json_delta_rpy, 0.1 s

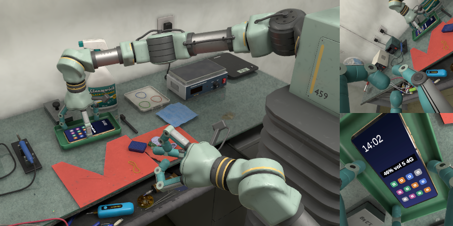R 518 -614 19, 0 0 -100, 90 44 0, 112, tips 0 -64 147, 55 32 147, -55 32 146. L 500 -140 233, 32 -93 -19, -88 -23 -41, 9, tips 0 0 146, 16 -10 108, -16 -9 108. Camera 785 350 705, -45 -70 -55, -84 54 0

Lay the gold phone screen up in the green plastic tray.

{"right": {"position": {"x": -1.2, "y": 0.5, "z": 9.4}, "rotation": {"roll": -0.3, "pitch": -0.4, "yaw": 0.1}, "grip": 0.76, "thumb": {"thumb_x": 0.0, "thumb_y": -5.8, "thumb_z": 0.0}, "index": {"index_x": 5.9, "index_y": 2.3, "index_z": -1.2}, "middle": {"middle_x": -8.0, "middle_y": 4.3, "middle_z": -0.9}}, "left": {"position": {"x": 0.0, "y": -0.1, "z": 0.0}}}
